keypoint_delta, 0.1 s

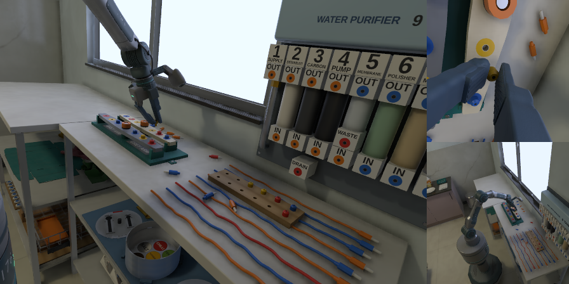R -181 258 912, 29 93 24, 67 -38 64, 12. Base. Camera 1197, 5 33 94, 99 -15 0

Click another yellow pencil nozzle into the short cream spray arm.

R487516512501499506494502501
